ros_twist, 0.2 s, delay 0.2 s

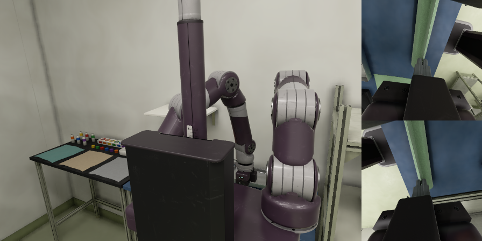R 363 -136 894, 0 1 -100, 100 -1 0, 2. L 363 7 894, -1 -1 -100, -100 0 1, 2. Base. Camera -503 -240 1480, 82 51 -27, 51 -86 -6

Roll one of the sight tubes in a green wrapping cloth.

right_twist: {linear: {x: -0.027, y: 0.002, z: -0.033}, angular: {x: 0.00, y: 0.00, z: 0.00}}
right_gripper: {position: 0.004}
left_twist: {linear: {x: -0.025, y: -0.001, z: -0.031}, angular: {x: 0.00, y: 0.00, z: 0.00}}
left_gripper: {position: 0.004}
cmd_vel: {linear: {x: 0.000, y: 0.000}, angular: {z: 0.00}}
